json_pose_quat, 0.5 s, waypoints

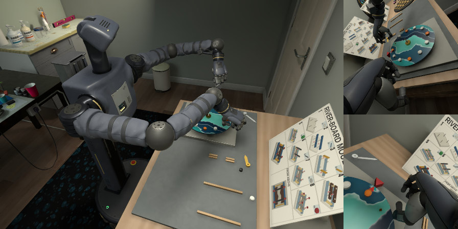R 634 107 83, -1 11 -99, 99 13 0, 14, tips 17 26 107, 18 67 108, 6 44 74, -9 40 66, -21 40 59. L 504 388 130, 0 0 -100, -35 94 0, 14, tips 18 -27 106, 17 -67 107, 7 -43 74, -10 -40 66, -21 -39 60. Base. Camera 609 -623 742, -28 72 -64, 95 32 -5
{"right": {"position": [0.634, 0.107, 0.083], "rotation": [0.039, -0.659, -0.750, -0.036], "gripper": 0.014, "thumb": [0.017, 0.026, 0.107], "index": [0.018, 0.067, 0.108], "middle": [0.006, 0.044, 0.074], "ring": [-0.009, 0.040, 0.066], "little": [-0.021, 0.040, 0.059]}, "left": {"position": [0.504, 0.388, 0.130], "rotation": [0.001, -0.177, 0.984, -0.001], "gripper": 0.014, "thumb": [0.018, -0.027, 0.106], "index": [0.017, -0.067, 0.107], "middle": [0.007, -0.043, 0.074], "ring": [-0.010, -0.040, 0.066], "little": [-0.021, -0.039, 0.060]}, "base": [0.000, 0.000, 0.000]}

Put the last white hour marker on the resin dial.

{"right": {"position": [0.698, -0.074, 0.081], "rotation": [0.028, -0.857, -0.512, -0.046], "ring": [-0.010, 0.040, 0.066], "little": [-0.021, 0.040, 0.060]}, "left": {"position": [0.504, 0.388, 0.129], "gripper": 0.013, "thumb": [0.017, -0.026, 0.106]}}
